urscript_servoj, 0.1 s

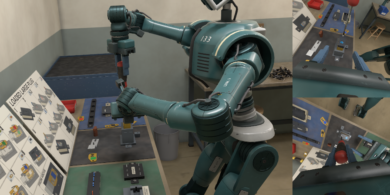R joints 106 20 -85 96 -72 100 -137, 412 -37 279, -2 -2 -100, -58 82 -1, 29. L joints 65 55 -78 113 -67 44 -50, 410 58 134, 1 -82 -57, -100 -1 0, 76. Torso joints 425. Base. Camera 451 1126 554, -10 -94 -31, -99 12 -4
servoj([1.8584, 0.3544, -1.4797, 1.6792, -1.2650, 1.7490, -2.3963]) # right
rq_move(188) # right
servoj([1.1397, 0.9516, -1.3627, 1.9709, -1.1732, 0.7704, -0.8704]) # left
rq_move(80) # left
set_torso([0.425])
set_base([0.000, 0.000, 0.0000])

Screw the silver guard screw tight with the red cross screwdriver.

servoj([1.8434, 0.3590, -1.4917, 1.6933, -1.2791, 1.7312, -2.3579]) # right
rq_move(255) # right
